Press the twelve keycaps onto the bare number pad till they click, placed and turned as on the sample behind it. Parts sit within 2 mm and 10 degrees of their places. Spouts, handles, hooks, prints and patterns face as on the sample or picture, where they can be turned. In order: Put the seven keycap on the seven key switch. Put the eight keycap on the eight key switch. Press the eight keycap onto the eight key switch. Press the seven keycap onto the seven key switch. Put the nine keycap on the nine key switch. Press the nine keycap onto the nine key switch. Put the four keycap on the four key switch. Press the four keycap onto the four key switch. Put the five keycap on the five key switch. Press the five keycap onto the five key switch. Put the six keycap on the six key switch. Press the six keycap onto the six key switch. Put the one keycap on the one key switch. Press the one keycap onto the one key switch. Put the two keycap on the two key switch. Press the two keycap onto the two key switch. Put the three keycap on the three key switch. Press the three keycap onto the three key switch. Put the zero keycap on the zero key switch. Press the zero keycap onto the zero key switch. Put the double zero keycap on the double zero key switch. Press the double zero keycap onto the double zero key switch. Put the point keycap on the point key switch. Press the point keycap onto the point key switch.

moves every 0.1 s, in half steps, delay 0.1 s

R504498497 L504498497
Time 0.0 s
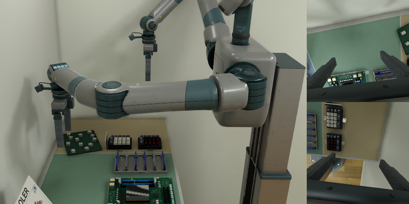C522 R496645689500600500499500600128e560526713 L416669563500600500499500600128e472601499

B500501498
B500502491
B501504482
B501507472
B501510463
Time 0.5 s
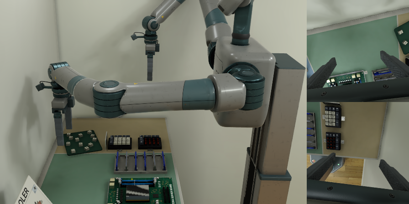C522 R500645691500600500503500600128e563526713 L415669568500600500503500600128e470601501

B501512454
B502513446
B502515439
B503517432
B503518427
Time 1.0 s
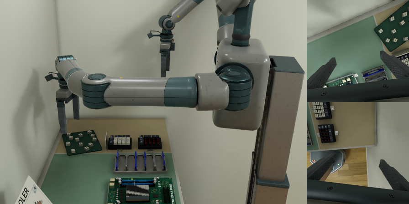C522 R522645700500600500521500598128e586526711 L416669594500600500521500598128e459601517

B503519422
B503520418
B503521415
B504521414
B504522414
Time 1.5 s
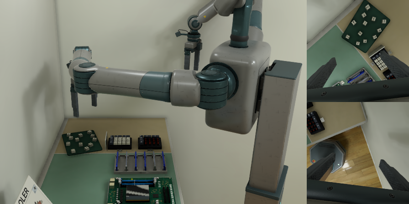C522 R558645706500600500548500588128e622526698 L426669635500600500548500588128e445601548

B504522414
B503521416
B503520418
B503519422
B503518427
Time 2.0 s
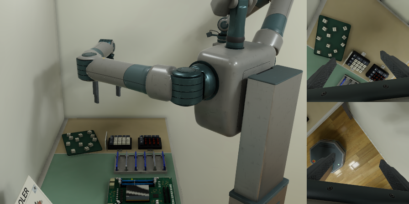C522 R592645702500600500570500571128e655526674 L446669668500600500570500572128e441601583

L499498497 B503516433
B502515439
B502513446
B501512455
B501509463
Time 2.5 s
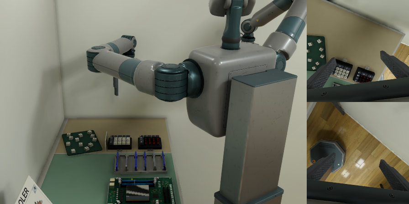C522 R622645690500600500586500552128e674526649 L472669694500600500585500552128e446601611

B501507472
B501504482
B500502492
R498498499
hold
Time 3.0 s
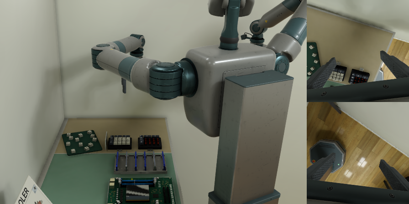C522 R630645685500600500589500545128e680526639 L481669700500600500589500546128e449601621

hold
hold
L490502488
L480508477500504500460
L462516459500522500460
L446524442500548500460
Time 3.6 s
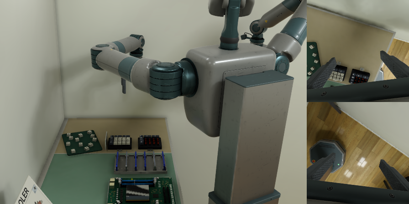C522 R630645685500600500589500546128e680526639 L480670699500600500589500546128e448602620

L428534425500578500460
L415542410500600500460e415520418
L406546401500614500460e411520408
L403548397498622499476e417516406
L403548397498624499500
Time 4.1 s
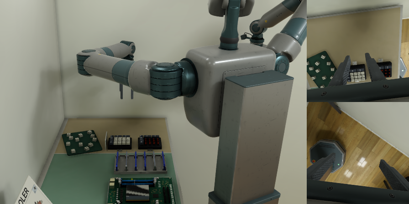C522 R630645685500600500589500546128e680526639 L469676688499600500600501508043e434605607

L403550397498626499500
L402550399498626499500
L402550399500626500500
L402550399500626500500
L403552397500626500500e450512398
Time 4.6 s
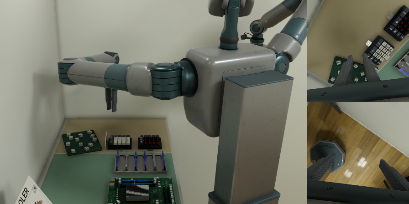C522 R630645685500600500589500546128e680526639 L451685669500600500574500433028e420609588

L403552397500626500500e455506400
L404554400500626500500
L404554400500626500500
L406556401500626500500
L406558401500626500500
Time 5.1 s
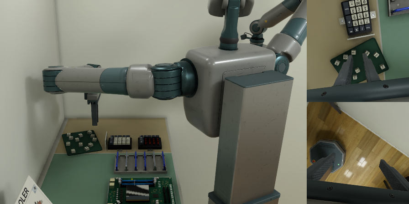C522 R629645685500600500589500546128e680526639 L430696649500600500493500400028e411611567

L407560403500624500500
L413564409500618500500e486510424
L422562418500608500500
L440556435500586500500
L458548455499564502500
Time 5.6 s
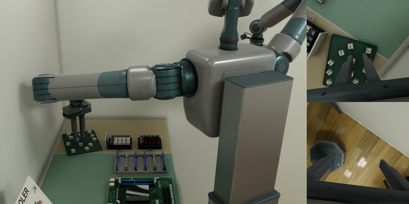C522 R629645685500600500589500546128e680526639 L413708631500600500424500435028e407613551

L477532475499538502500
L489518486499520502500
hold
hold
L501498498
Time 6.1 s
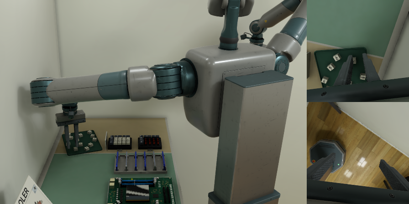C522 R629645685500600500589500546128e680526639 L408715625500600499409500459028e407615547

hold
hold
L503492504503500499500
L505486507
L511484523503506499500
L517490537500510500500
